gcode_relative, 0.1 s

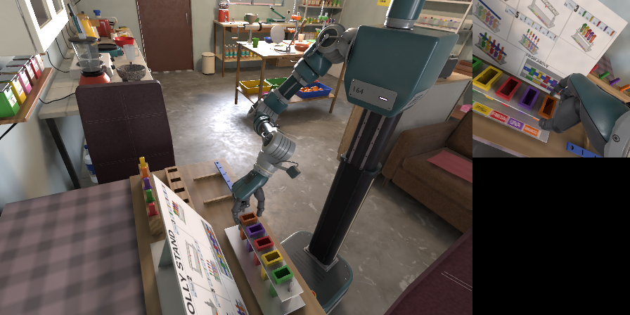R 503 -29 121, 3 19 -98, 97 -25 -2, 36, tips 15 11 125, 15 80 125, 6 44 65, -10 42 58, -22 41 52. Camera 851 315 673, -52 -62 -58, -79 61 6

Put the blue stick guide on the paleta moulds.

G91 G1 X0.0 Y0.0 Z0.0 A0.0 B0.0 C0.0 S38.6
M100 (middle) 0.0 0.0 1.7
M100 (ring) 0.0 -0.3 1.9
